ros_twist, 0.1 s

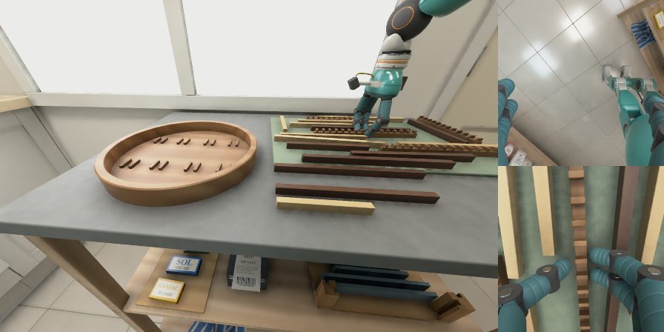R 248 -617 29, 0 0 -100, 67 -74 0, 19, tips 0 -19 146, 12 17 147, -12 17 147. L 321 403 312, 0 -1 -100, 0 -100 1, 126, tips 0 75 145, 12 -74 147, -12 -74 147. Base. Head -46 33. Camera 170 -64 195, 59 -61 -54, -72 -70 0

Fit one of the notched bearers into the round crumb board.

right_twist: {linear: {x: 0.000, y: 0.000, z: -0.012}, angular: {x: 0.00, y: 0.00, z: 0.00}}
right_gripper: {position: 0.019}
right_thumb: {thumb_x: 0.000, thumb_y: 0.000, thumb_z: 0.000}
right_index: {index_x: 0.000, index_y: 0.000, index_z: 0.000}
right_middle: {middle_x: 0.000, middle_y: 0.000, middle_z: 0.000}
left_twist: {linear: {x: 0.000, y: 0.000, z: 0.000}, angular: {x: 0.00, y: 0.00, z: 0.00}}
left_gripper: {position: 0.126}
left_thumb: {thumb_x: 0.000, thumb_y: 0.000, thumb_z: 0.000}
left_index: {index_x: 0.000, index_y: 0.000, index_z: 0.000}
left_middle: {middle_x: 0.000, middle_y: 0.000, middle_z: 0.000}
cmd_vel: {linear: {x: 0.000, y: 0.000}, angular: {z: 0.00}}
head: {pan: 0.00, tilt: 0.00}
